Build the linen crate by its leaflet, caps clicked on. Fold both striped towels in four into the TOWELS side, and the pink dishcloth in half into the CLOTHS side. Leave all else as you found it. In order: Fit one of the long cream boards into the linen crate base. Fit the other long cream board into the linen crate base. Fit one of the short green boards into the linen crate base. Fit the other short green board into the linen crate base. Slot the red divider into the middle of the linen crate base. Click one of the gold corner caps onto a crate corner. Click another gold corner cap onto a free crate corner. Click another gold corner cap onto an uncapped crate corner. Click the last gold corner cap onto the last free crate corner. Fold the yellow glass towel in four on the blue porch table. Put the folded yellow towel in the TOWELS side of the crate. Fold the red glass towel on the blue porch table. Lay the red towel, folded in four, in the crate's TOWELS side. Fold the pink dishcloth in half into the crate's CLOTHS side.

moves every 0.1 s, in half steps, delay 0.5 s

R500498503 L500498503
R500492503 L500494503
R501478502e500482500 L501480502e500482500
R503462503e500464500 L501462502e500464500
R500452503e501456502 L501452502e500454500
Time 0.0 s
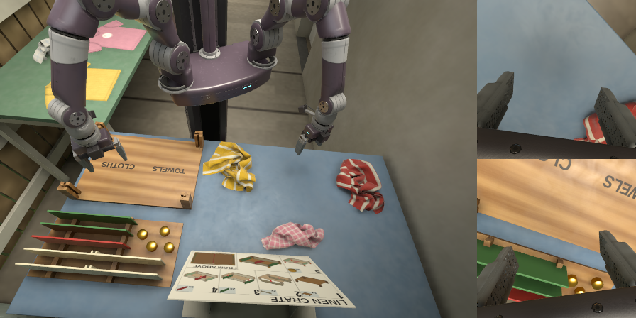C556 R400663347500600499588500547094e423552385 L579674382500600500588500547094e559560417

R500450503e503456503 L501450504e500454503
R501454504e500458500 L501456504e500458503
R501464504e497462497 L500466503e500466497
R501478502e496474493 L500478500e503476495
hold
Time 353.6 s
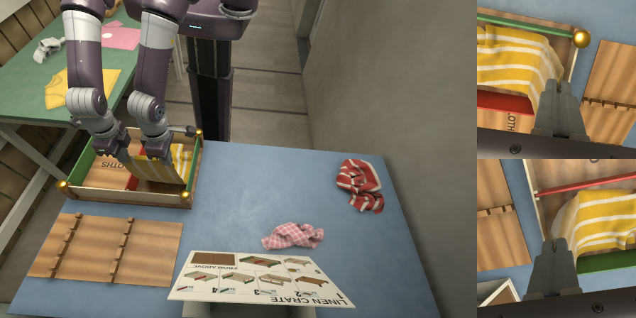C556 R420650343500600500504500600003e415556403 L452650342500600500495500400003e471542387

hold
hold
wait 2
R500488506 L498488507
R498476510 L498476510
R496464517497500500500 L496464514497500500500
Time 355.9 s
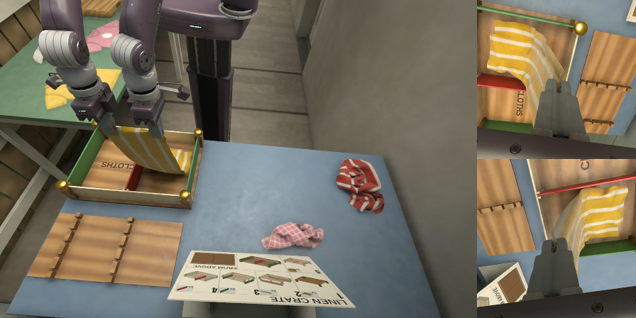C556 R417625350500600493504507600003e414529411 L450625349500600494495494400003e472519398

hold
hold
hold
hold
R500508497497500500500 L500510497
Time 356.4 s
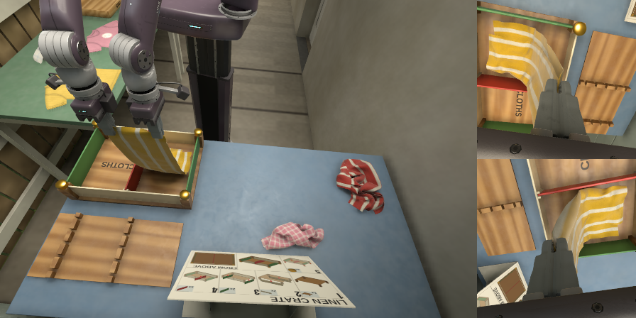C556 R417625350500600494504506600003e414529411 L450625349500600493495493400003e472519398

R501522492496502501500 L501522489497500500500
R501536483496502501500 L501534480496502501500
R501542477494502500500 L503542476493502501500
R503546479493504501500 L503546476493502501500
R501546480493504501500 L503546476493504501500
R503544482492502499500 L503546476492504499500
R501546483490504501500 L503546479490504501500
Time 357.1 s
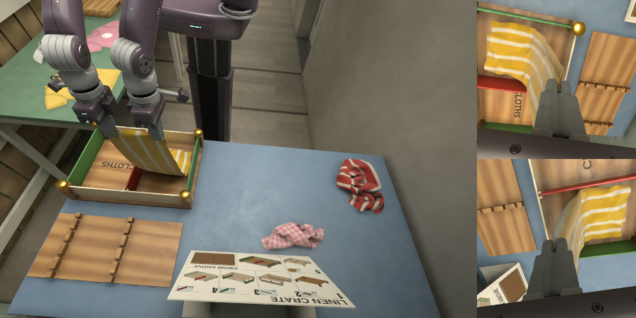C556 R417629348499600492505508600003e414533409 L450628347500600492495492400003e471523395

R501548483490504501500 L501546480490504501500
R501546486490504501500 L501546480490504501500
R501536489493504501500 L500536484493504501500
R500524494494502500500 L499524490494502502500
R500510497 L500510497
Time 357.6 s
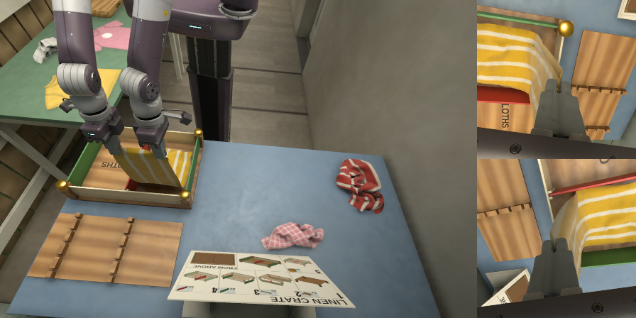C556 R418642342499599486508514599003e415545406 L450642339499599486492486401003e471535391

hold
R500496503498500501500 L500496503499500498500
hold
hold
hold
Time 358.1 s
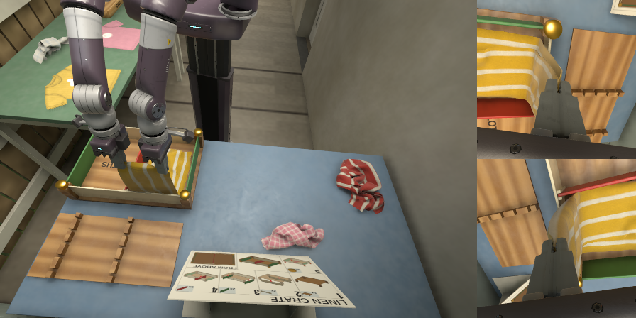C556 R418652338498598480511520597003e415553404 L450652334497598480489480403003e470543388

hold
hold
hold
R501508513503502500500 L502508511503502500500
R501518523504502499500 L502520520506502500500
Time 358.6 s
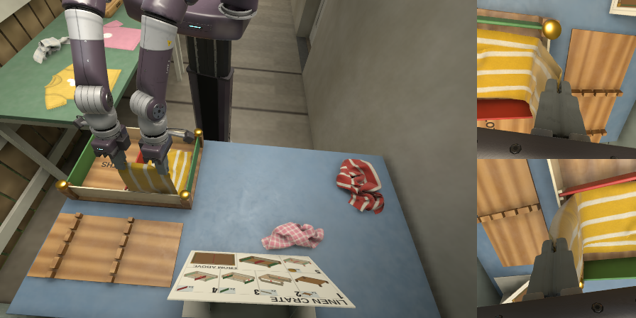C556 R418652338498598480511521597003e415553405 L450652335498598479489479403003e470543388

R501528531507502499500 L501530528507502499500
R500536540511502498500 L502536536510504499500
R501540544511502498500 L503538540510502499500
R503538543507502499500 L503536540509502498500
R503536543507502499500 L502536541507502499500
